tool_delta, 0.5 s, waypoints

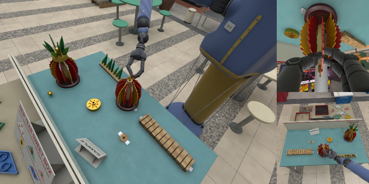R 49 606 664, -16 59 -79, 97 -5 -24, 0, tips 0 -11 176, 15 10 178, -15 10 178. Base. Camera 813, 10 76 65, 99 -13 0

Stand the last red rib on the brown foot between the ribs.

R502499505501500501500t500511495i500492497m500493497 B500500500
